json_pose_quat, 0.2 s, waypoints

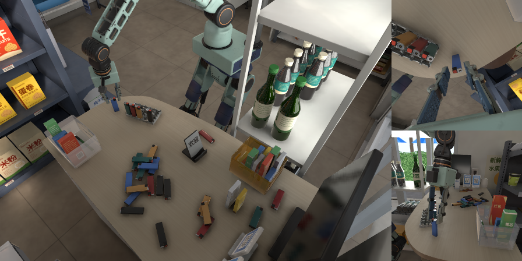R 586 -76 90, -8 -21 -97, 94 -34 0, 38. Base. Camera 874 769 866, -43 -47 -77, -74 67 0
{"arm": {"position": [0.586, -0.076, 0.090], "rotation": [0.064, 0.814, 0.569, -0.095], "gripper": 0.038}, "base": [0.000, 0.000, 0.000]}

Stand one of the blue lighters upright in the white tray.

{"arm": {"position": [0.584, -0.081, 0.093], "rotation": [-0.029, 0.821, 0.569, 0.040]}}
